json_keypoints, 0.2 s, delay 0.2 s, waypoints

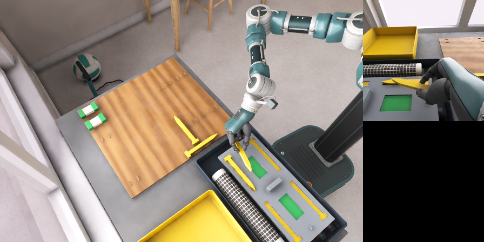R 571 -60 106, 11 60 -79, 99 -17 1, 2, tips 15 36 124, 16 60 125, 7 45 62, -11 43 56, -22 41 51. Base. Camera 919 213 1005, -21 -45 -87, -88 46 -3
{"arm": {"points": [558.6, -131.8, 201.4, 560.7, -58.0, 106.2, 582.1, -61.6, 106.4], "thumb": [15.4, 35.6, 124.4], "index": [16.4, 59.9, 125.2], "middle": [6.7, 44.8, 62.5], "ring": [-10.5, 42.7, 56.0], "little": [-22.0, 41.4, 51.1]}, "base": [0.0, 0.0, 0.000]}

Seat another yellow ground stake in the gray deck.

{"arm": {"points": [504.2, -100.0, 186.3, 484.5, -28.1, 91.6, 504.7, -25.4, 91.7], "thumb": [16.0, 44.8, 121.7], "index": [17.6, 50.7, 122.2], "middle": [6.7, 44.8, 62.4], "ring": [-9.8, 42.2, 56.4], "little": [-21.3, 40.5, 51.8]}, "base": [0.1, 0.8, 0.000]}
